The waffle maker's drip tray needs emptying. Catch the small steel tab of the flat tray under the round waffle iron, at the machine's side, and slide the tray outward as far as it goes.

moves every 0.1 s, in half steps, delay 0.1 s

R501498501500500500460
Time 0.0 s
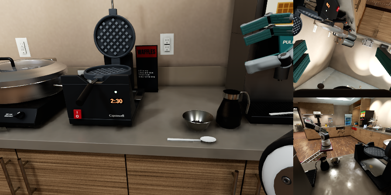C521 R545514345417536542469532411120e600482233

R498500511505496494460
R491504527513490485460
R482508549524482473465
R476512568534474463500
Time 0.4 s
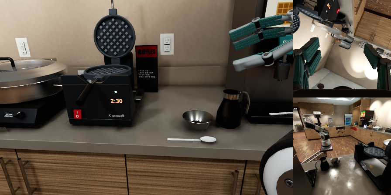C521 R543515349417540540477541412074e603480237

R471512585540466456500
R468512595543460453500
R468512601544456451500
R468510603546450450500e497452649
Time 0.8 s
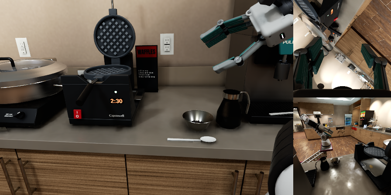C521 R537518367423555532517566427074e611470262

R468510603543446453500e484460648
R468508601540446456500e471468642
R469508599538444459500e457470631
R472506593535444462500e453480623
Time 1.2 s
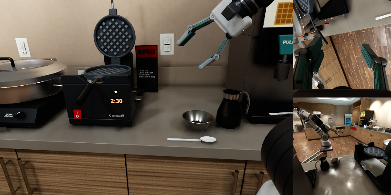C521 R530521389433571522564570467074e608461295

R474506588532444465500e460496618
R476506583527444468500e469510618
R477508582524446471500e471522615
R476508586526442472500e470534619
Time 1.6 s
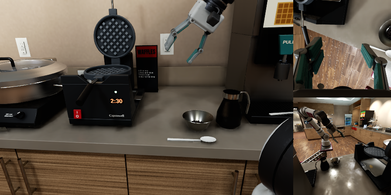C521 R524523409445583512584553514074e599460322

R472510591524438473500
R469512596526434478500
R468516598527430482500
R468520598531430487500
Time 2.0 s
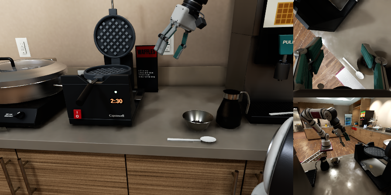C521 R517526429456590505572532561074e592470349

R465524598534430493500
R463530594532436494500
R460536591531440496500
R460546577524452497500
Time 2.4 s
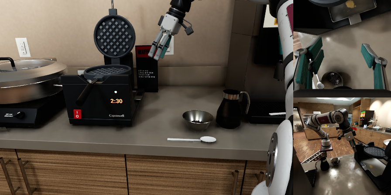C521 R509532450459591504533511594074e580486371

R465552560517466499500e438552547
R471548538511480499500
R478540521
R490524508
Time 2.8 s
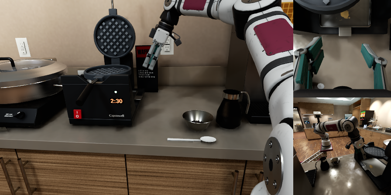C521 R501543461458591504510501600074e567498382

hold
hold
hold
hold
hold
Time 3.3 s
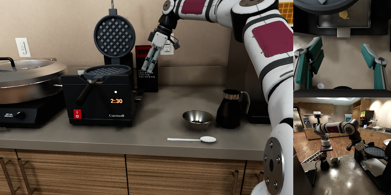C521 R500545462458591504511500599074e566500383

hold
R503492497
hold
R503494497
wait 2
R496516499
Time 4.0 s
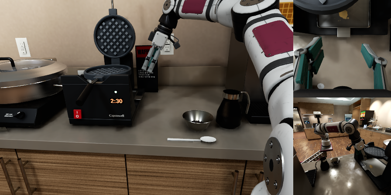C521 R500545462458591504511500599074e566500383

R490536502500498500500
R485556505
R482566505
R479570505
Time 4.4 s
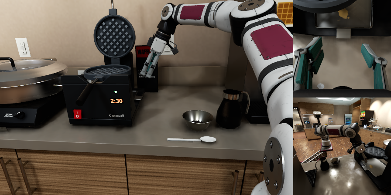C521 R498552463458591504510500600074e566503384

R478572504501498499500
R476570505
R475566504
R479556502
